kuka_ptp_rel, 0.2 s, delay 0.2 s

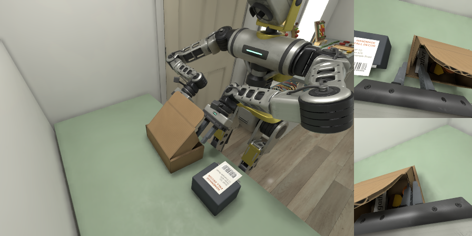R joints 50 46 -83 133 1 -89 90, 435 -144 118, 81 -4 -59, -8 -100 -5, 2. L joints 91 27 -116 130 34 -83 114, 409 71 120, 66 -3 -75, -3 -100 1, 30. Torso joints 447. Base. Camera 745 424 580, -43 -67 -61, -85 53 1

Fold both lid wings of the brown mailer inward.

R: PTP_REL {A1 -0.01, A2 0.40, A3 0.10, A4 0.02, A5 0.15, A6 0.45, A7 0.06}
R: GRIP(0.0)
L: PTP_REL {A1 6.17, A2 11.37, A3 3.30, A4 2.05, A5 14.34, A6 7.82, A7 -11.43}
L: GRIP(3.8)
